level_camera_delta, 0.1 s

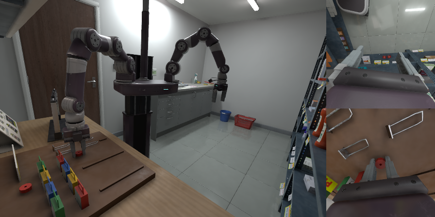R -351 397 576, 1 100 0, 82 -1 57, 28. L 426 212 1065, 0 100 0, 84 0 55, 94. Base. Camera 438, 2 28 96, 100 -7 0

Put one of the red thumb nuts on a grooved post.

R499474500500500500473 L500500500500500500500 B500500500
